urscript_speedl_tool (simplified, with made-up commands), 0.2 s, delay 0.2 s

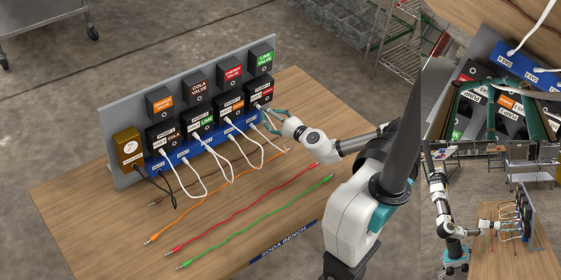R 186 1322 1397, -54 24 80, -83 0 -56, 3, tips 0 -6 199, 8 5 199, -7 4 199. Base. Camera 1492, -1 73 69, 100 1 0

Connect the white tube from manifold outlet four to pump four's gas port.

speedl(in_tool([-0.013, 0.003, 0.038, 0.00, 0.00, 0.00]), a=5)
rq_move(203)
set_thumb([0.000, 0.000, 0.000])
set_index([0.000, 0.000, 0.000])
set_middle([0.000, 0.000, 0.000])
set_base([-0.002, 0.001, 0.00])
